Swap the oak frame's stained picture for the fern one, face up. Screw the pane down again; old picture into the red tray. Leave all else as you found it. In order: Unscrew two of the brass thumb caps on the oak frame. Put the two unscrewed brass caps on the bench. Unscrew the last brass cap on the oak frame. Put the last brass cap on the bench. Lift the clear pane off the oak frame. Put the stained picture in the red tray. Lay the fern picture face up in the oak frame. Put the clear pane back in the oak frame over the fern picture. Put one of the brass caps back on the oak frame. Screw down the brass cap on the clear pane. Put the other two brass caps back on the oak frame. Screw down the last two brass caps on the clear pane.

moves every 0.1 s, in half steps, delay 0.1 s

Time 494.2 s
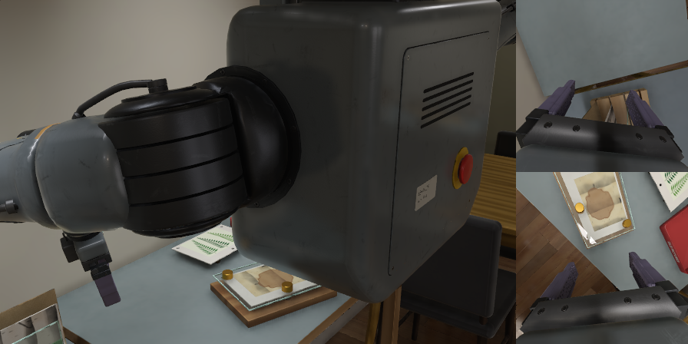C519 R544628534476596511467481592094e618516508 L428634473511596527541520411094e406554384

hold
B501497497
B503488491
B506477482
B508465473
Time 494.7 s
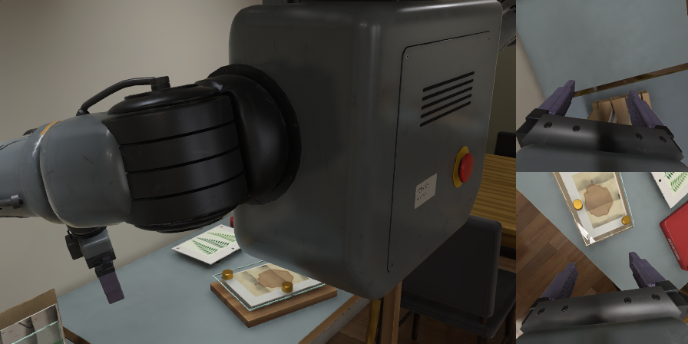C519 R548629536476596511469481593094e620516509 L431634478511596527539520410094e406554387

B510456465
B512448459
B513442454
B513439451
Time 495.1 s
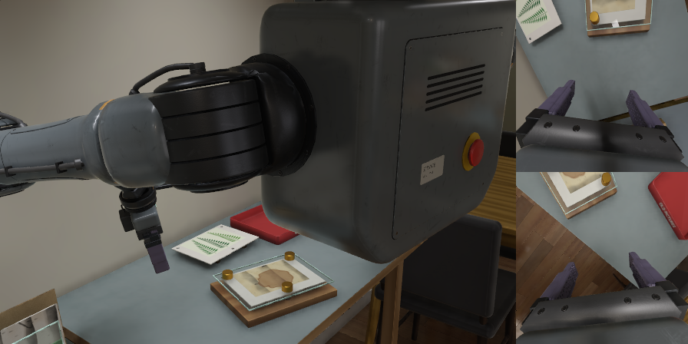C519 R574629552477596514479481596094e640516516 L450634507514596525529520407094e415554417

B513438450
B513439451
B513442454
B512447458
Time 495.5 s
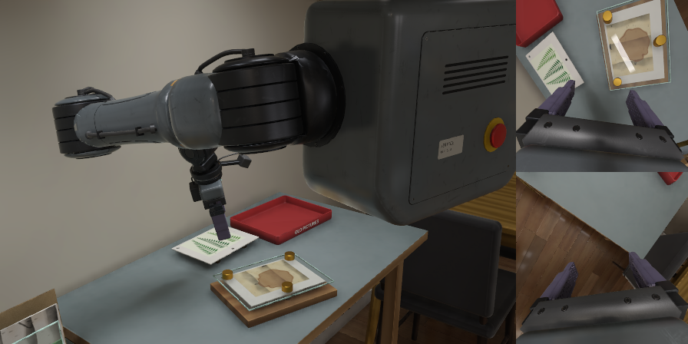C519 R611628568480596517494481598094e670516523 L482634543518596523514520403094e433554459

B510454464
B508464471
B506475479
B504486488
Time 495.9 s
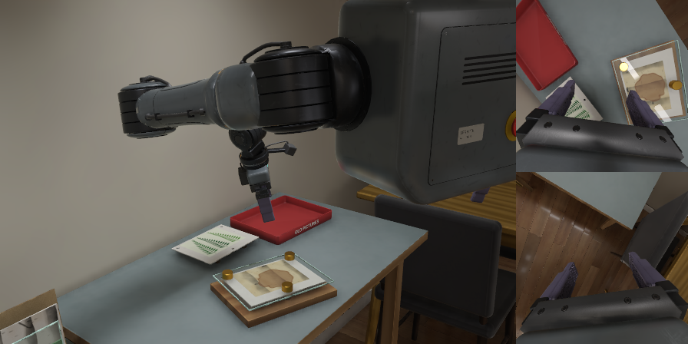C519 R637628576482596519504481598094e694516525 L507634564520596521504520402094e450554488

hold
hold
hold
hold
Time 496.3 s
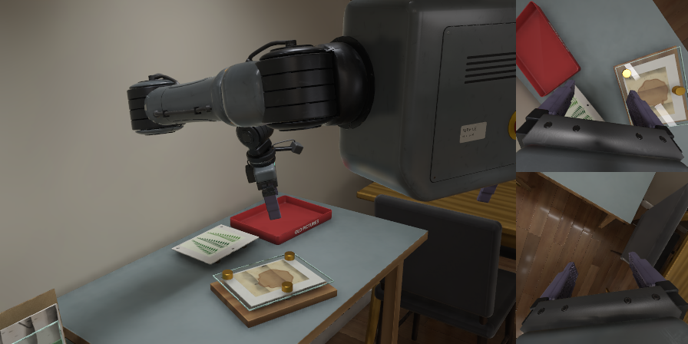C519 R640629577482596519506482598094e698516525 L509634566520596521503520402094e454554493

hold
hold
R486502498498512504460 L493502495502500504460
R467504494495528509460 L487504489505500509460
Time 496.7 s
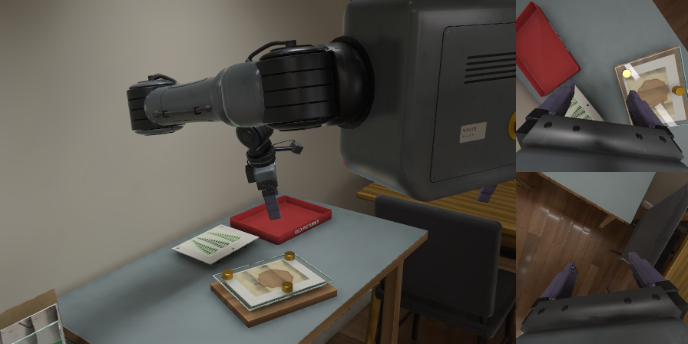C519 R640629577482596519507482598094e698516525 L509634566520596521503521402094e454554493

R438506489490550515460 L477506478508502515460
R418508487484568522500 L469506471510502521500
R404510485483578524460 L464508466513502525500
R399510483479584525465 L462510464511502523460
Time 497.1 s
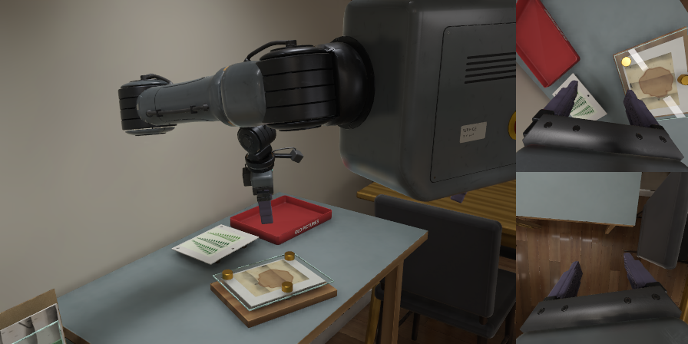C519 R625630574477595519548494587070e697523529 L504635561508596527499528404077e450553490

R397510484477586527500 L461510462506502521472
R395510482477588525500 L464510464504502520500
R397510482474588523500 L463510462502504516500
R397510484472586521500 L463510460497504512500
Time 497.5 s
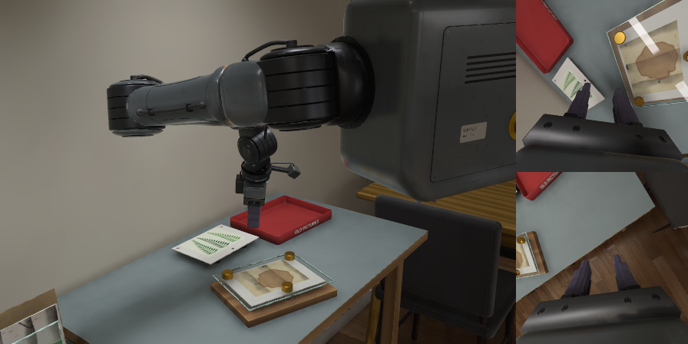C519 R602632571472594520590519539042e692541540 L496637553494594533492532406042e446553485

R399512483470586520500 L465510458493504509500
R399512483470586518500e410590557 L467510460491504505500
R399510481469586514500e394580559 L467512460486506502500
R399510481469588512500e383550564 L469516457482508498500
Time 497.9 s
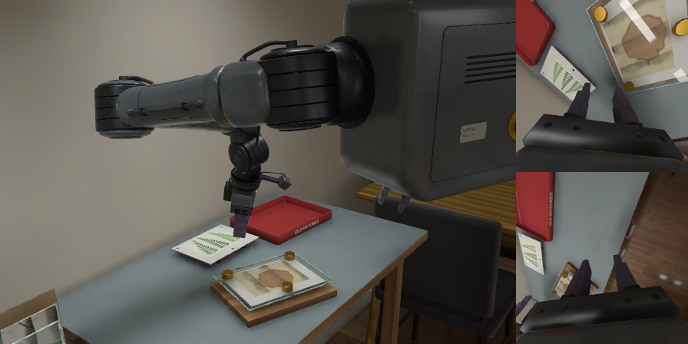C519 R580635567470594518589534471042e677562552 L488639544489596528487526404042e442552480

R399512481469588510500e373510571 L471520459479508494500e490486483
R401512483470588505500e365482572 L476524463477508493500e493480495
R403512481470590503500e358464565 L482528470475508491500e502490502
R403512479472590501500e355450551 L489532477477508491500
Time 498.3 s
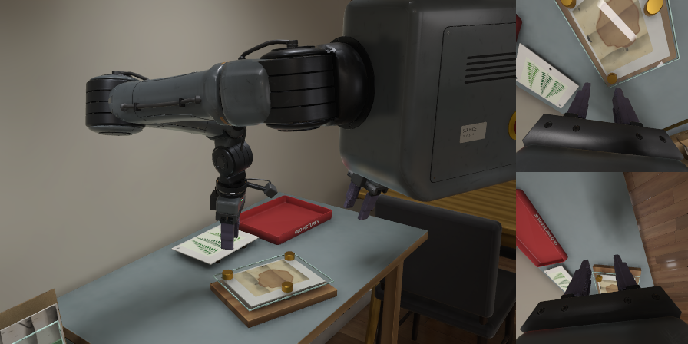C519 R557638563475596515548525416042e649567567 L482644535495599512482511402042e440550476

R405510481473590497500e349440538 L496528486483508492500
R405510481473590495500e349436519 L497520494489506495500
R405514481477592493500e351440501 L500510498494502497500
R409518480479592490500e359454484
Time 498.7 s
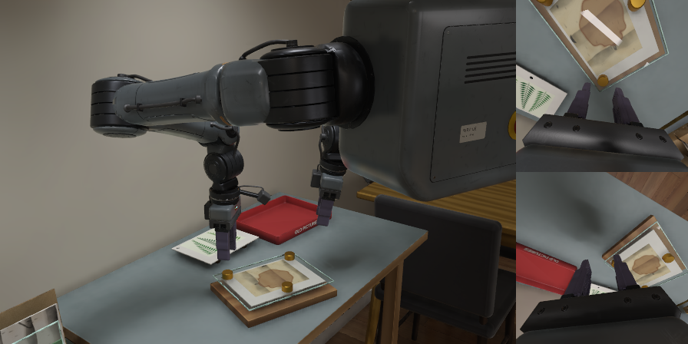C519 R536640559486599509483506402042e616555576 L481650533500600500477500403042e441551478

R422528483483588490500e384494471 L500500498
R438536485487580489500e411528464
R460536488491560491500e440534469
R479528494493540493500
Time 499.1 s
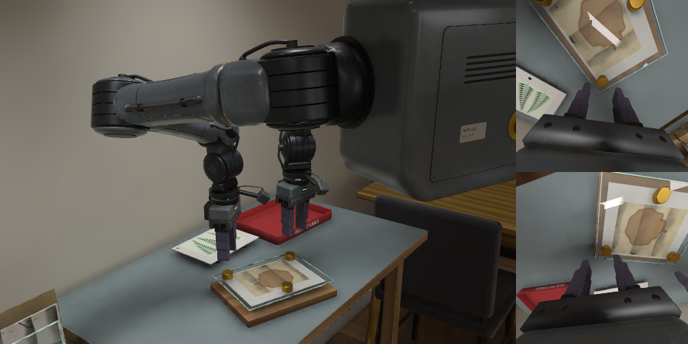C519 R520647555498600502428500430042e590552570 L481650533500600500477500403042e441551479

R494516499498520496500
hold
hold
R500510500500504502500 L500510500500504500500
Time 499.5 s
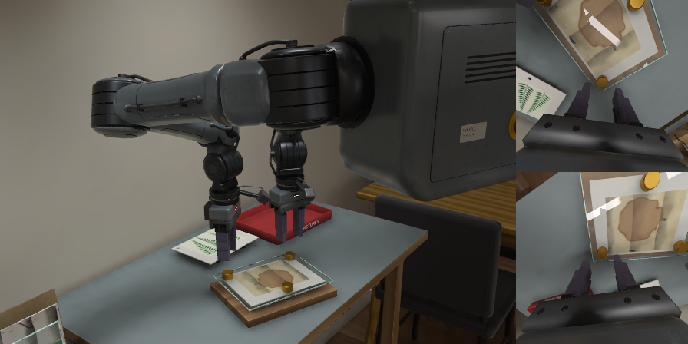C519 R519650555500600500420500441042e585556567 L481650533501600500477500403042e441551479

R500522500500510500500 L498524500500508502500
R500538500500518500500 L498540498500512502500
R498548500500522502500 L498548500500516500500
R500546500500518500500 L500548500500514500500
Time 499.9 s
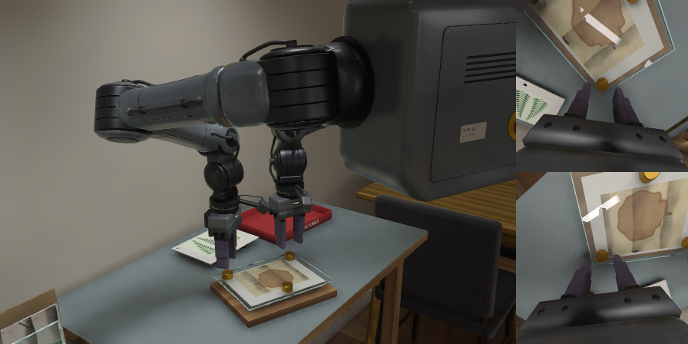C519 R518656555500600500414500449042e585559566 L480656533500600500470500405042e442553479

R500538500500512500500 L500540500500510500500
R498526500 L498524500
R500514500 L500514498
L500506500
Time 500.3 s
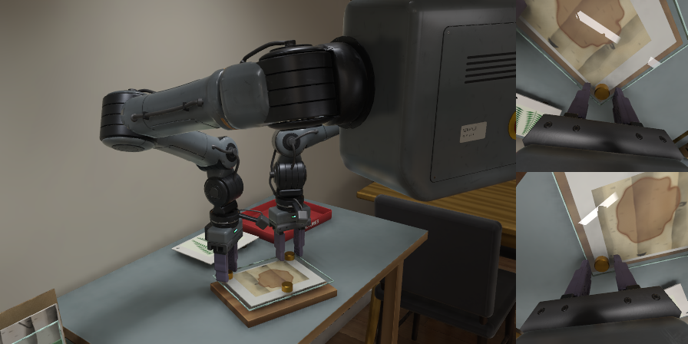C519 R518663555500600500410500456042e584564564 L480664533500600500464500407042e444557480

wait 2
R500500500500500500460 L500500500500500500460
R500500500500500500460 L500500500500500500460
R500500500500500500460 L500500500500500500460
hold
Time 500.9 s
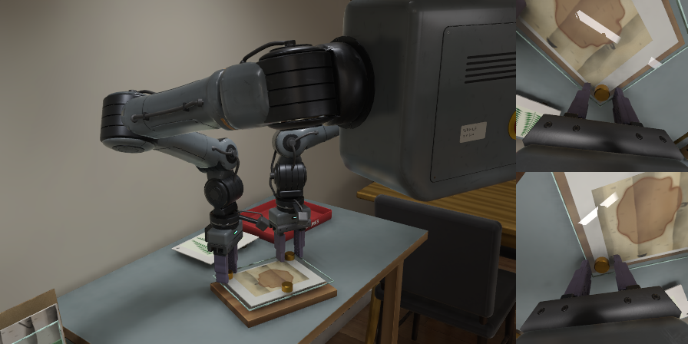C519 R518664555500600500410500456042e584565564 L480664533500600500464500407042e444558480

R500500500500500500460 L500500500500500500464
hold
hold
hold
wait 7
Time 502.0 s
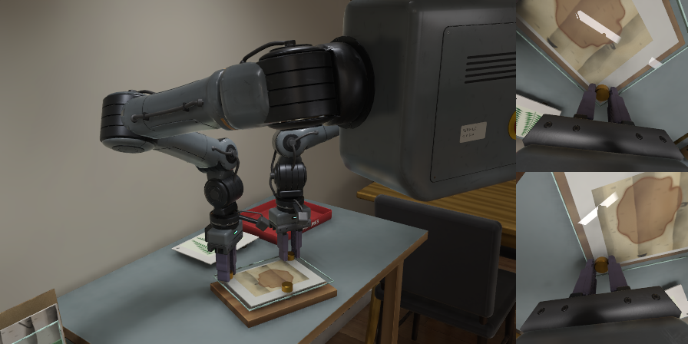C519 R518664555500600500410500456025e585565564 L480664533500600500464500407025e444558480

hold
R500500500500454500500e492482503 L500500498500454500500
R500500500500408500500 L500500498500406500500
R500500500500392500500 L500500500500392500500
R500500500500390500500e484466502 L500500500500392500500
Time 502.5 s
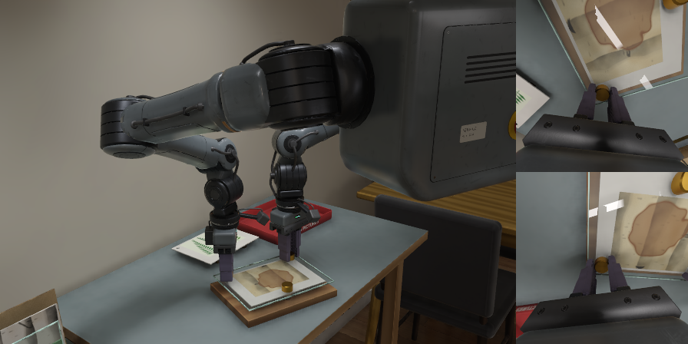C519 R518664555500600500438500421025e583561565 L480664532500600500509500400025e444560479

R500500500500390500500 L500500500500390500500
R500500500500390500500 L500500500500390500500
R500500502500390500500e482464498 L498500502500390500500
R500500502500392500500 L498500502500390500500
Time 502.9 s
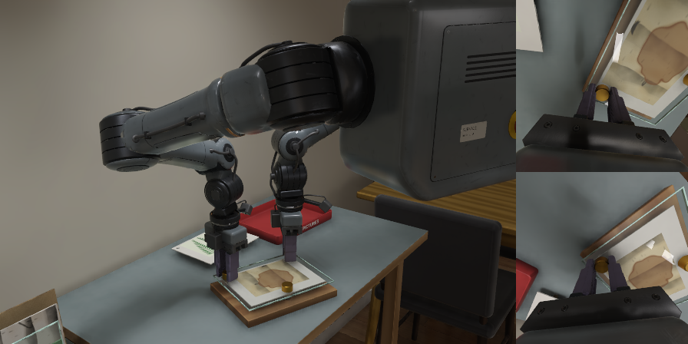C519 R518664555500600500518500402025e580555565 L480664532500600500580500440025e444565476

R500500502502392500500 L498498502500390500500
R500500502502390500500e477464491 L498498502500390500500e500500498
R500500502500390500500e487472493 L496498502500390500500
R500500502500392500500e496490498 L496498502500392500500e498496500
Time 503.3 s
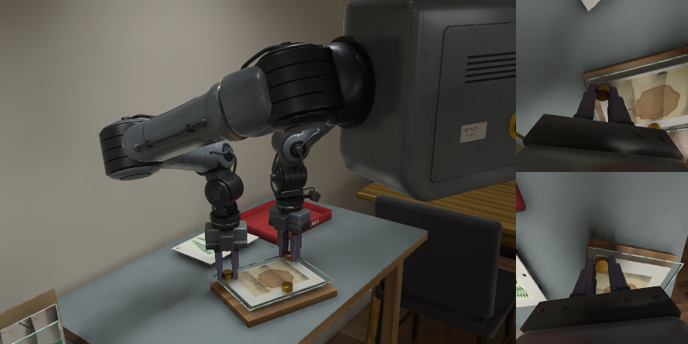C519 R518664555500600499585500447025e575547563 L481664532500600500598500519025e445569474

R500500502502392500500e498496498 L496498502502390502500e498494500
R500500502502390502500e498498500 L494498503500390502500
R500500502500390502500e502500502 L494498503500390502500e498498500
R500500502500392500500e504502502 L494498501500390502500
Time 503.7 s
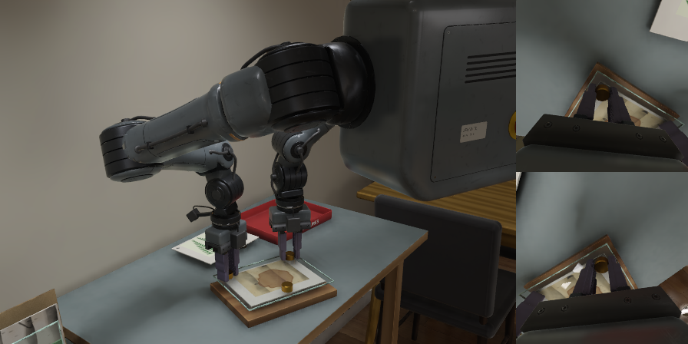C519 R518664555500600500596500527025e574545563 L481664532500600500552500585025e445569474

R498500502500392500500e502502502 L494498501500390502500e500494504
R498500502500390500500e498498498 L494498501500390502500
R498500502500390502500e502500502 L494498499500392502500e498498500
R498500502500390502500e504502502 L494498499500390500500e498496500
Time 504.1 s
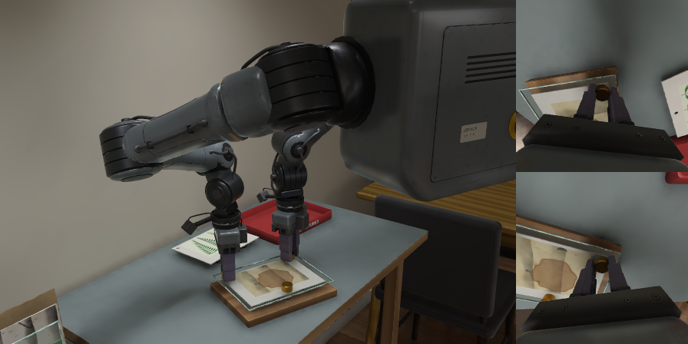C519 R518663555500600500544500590025e574545563 L481664533500600500471500596025e445569474

R498500502500392500500e504502502 L494498499500390500500e498494502
R498500502500392500500e502500502 L494498499498390500500e500496502
R498500502500390500500e500496500 L494498497498390500500e500500500
R498500502500390500500e500498500 L496498496498392500500e500496502
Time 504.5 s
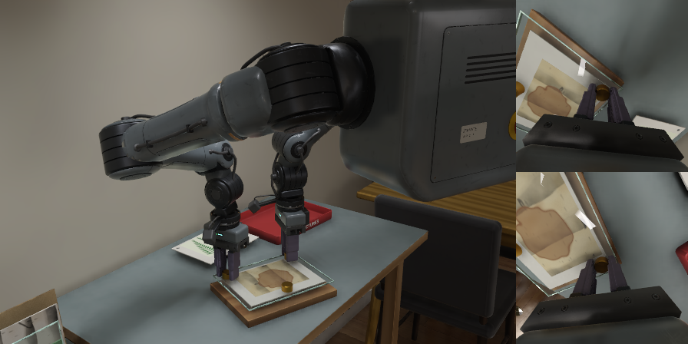C519 R518663555500600500464500593025e574545563 L481664533500600500410500543025e445568474

R498498500500390500500e500500500 L496498496498392500500
R498498500500392500500e502502502 L496498496498390500500e500496502
R500498502500392500500 L498498498500390500500
R500498502500398500511 L498498498500398500511e502508496
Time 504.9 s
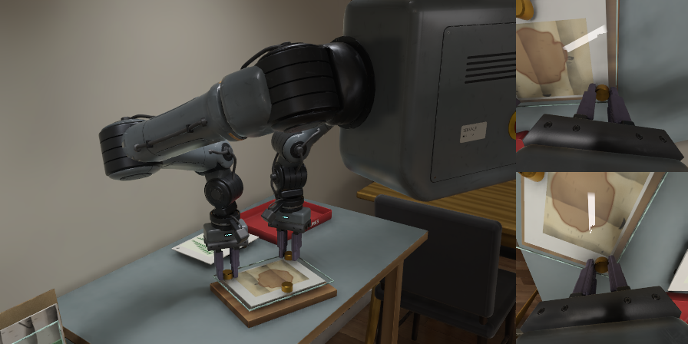C519 R518663555500600500407500536025e574545563 L480664533500600500408500462025e445569474

R500500502500436500500 L498498498500438500500
R500498502500478500500 L498498500500478500500
hold
L502500500
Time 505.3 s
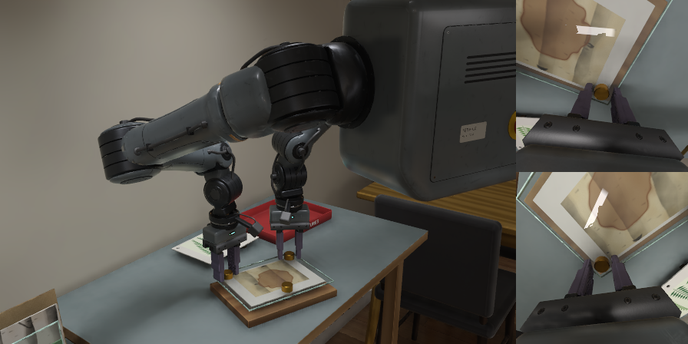C519 R518663555500600500400500497036e571541562 L480664533500600500429500429036e445570473

hold
hold
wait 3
R500502498
hold
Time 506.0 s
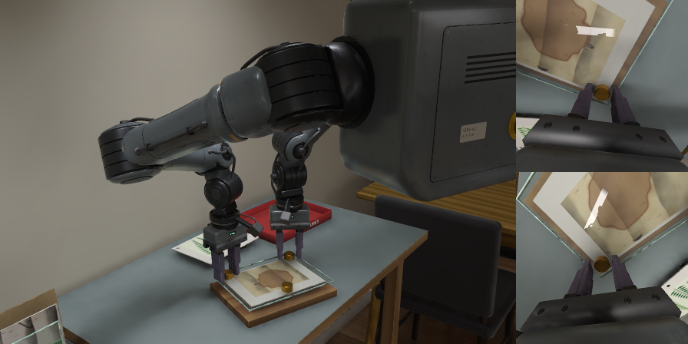C519 R518663555500600500400500498036e572541562 L480664532500600500429500430036e445570473

hold
hold
R500498500500546500500 L500500500500548500500
R500498500500592500500 L500500500500594500500
R500500500500608500500 L500500500500608500500e498478514
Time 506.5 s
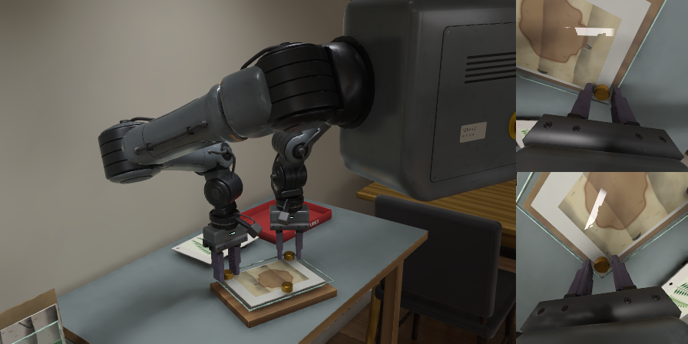C519 R518663555500600500401500512036e572543562 L480664532500600500419500441036e445569474

R500502500500610500500 L500500500500608500500
R500500500500610500500 L500500500500608500500
R500500500500608500500 L500500500498610500500e500476514
R500500500500608500500 L500500502500610500500
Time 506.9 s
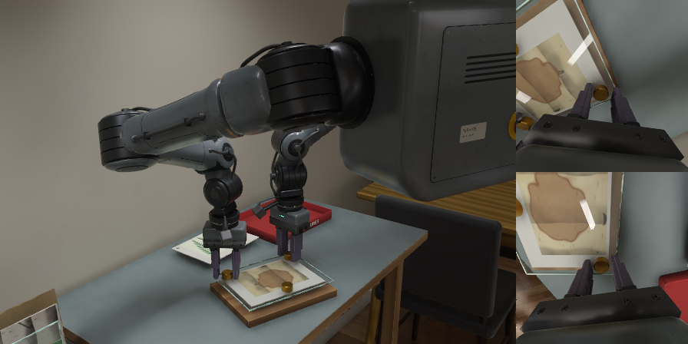C519 R518663555500600500442500581036e578550564 L480664532500600500402500519036e444565476

R500500500500610500500 L500500500500610500500
R500502500500610500500 L500500498500608500500e500476514
R500500500500608500500 L500500500500608500500
R498500500500608498500 L500500500500610500500
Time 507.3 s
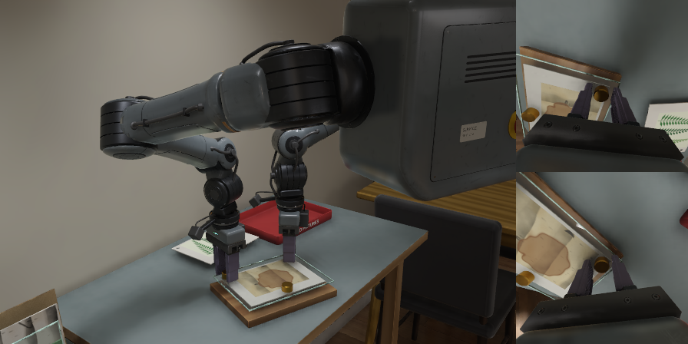C519 R518663555499600500521501598036e582558565 L480664532500600500448500586036e444559479

R500500500500608498500 L502500500500610500500
R500500498500610500500 L500500500500610500500e502468516
R500500500500610500500 L500500500500610500500
R500500502500608500500e507522495 L500498500500608500500
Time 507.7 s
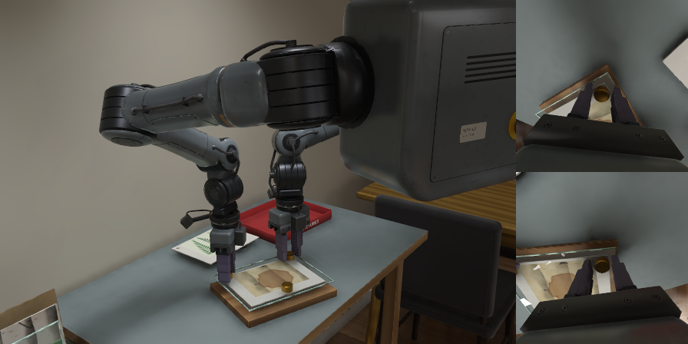C519 R518663555500600500587501550036e585565564 L480664532500600500529500596036e445554482

R500500500500608500500e502508498 L500500500500608500500
R500500500500610500500e496496500 L500500500500610500500
R500500500500610500500e498498500 L500500500500610500500e503484510
R500500500500608500500e498500500 L500500500500608500500
